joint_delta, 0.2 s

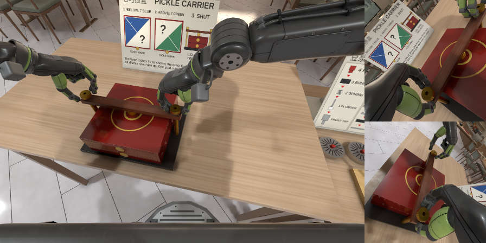R joints 114 31 -107 118 93 -43 22, 382 19 157, 0 -2 -100, 37 93 -2, 34, tips 15 22 125, 24 72 125, 7 71 125, -10 40 66, -21 40 59. L joints 117 78 -111 113 104 -56 -9, 439 295 158, -1 -2 -100, -75 66 0, 34, tips 15 -22 125, 24 -71 126, 6 -72 125, -10 -41 66, -21 -39 60. Torso joints 367. Base. Head 0 55. Camera 94 2 504, 57 0 -82, 0 -100 0

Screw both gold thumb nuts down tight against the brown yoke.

R390511610436620420203501t500500500i500500500r500500500l500500501 L523510486568340494780499t500500500i500499500m500500500r500501500l501500500 B500500500
